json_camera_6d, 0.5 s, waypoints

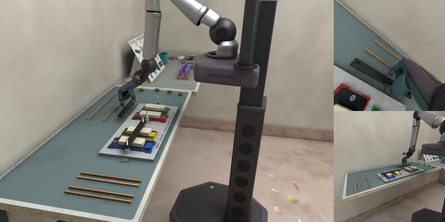R -200 -28 1434, -1 92 39, -98 -9 19, 11, tips 15 26 124, 16 60 126, 6 45 63, -10 42 56, -22 41 51. Base. Camera 573, 1 -92 -39
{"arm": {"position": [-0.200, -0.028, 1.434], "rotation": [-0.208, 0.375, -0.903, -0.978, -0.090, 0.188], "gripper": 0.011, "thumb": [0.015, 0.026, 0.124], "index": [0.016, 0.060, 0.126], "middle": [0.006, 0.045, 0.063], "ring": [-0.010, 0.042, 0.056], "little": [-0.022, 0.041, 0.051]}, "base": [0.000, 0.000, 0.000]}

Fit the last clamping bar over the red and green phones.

{"arm": {"position": [-0.113, -0.073, 1.384], "rotation": [-0.208, 0.375, -0.903, -0.978, -0.088, 0.188], "gripper": 0.000, "thumb": [0.016, 0.038, 0.122], "index": [0.018, 0.046, 0.122], "middle": [0.006, 0.045, 0.063], "ring": [-0.011, 0.042, 0.056], "little": [-0.021, 0.041, 0.051]}, "base": [0.000, 0.000, 0.000]}
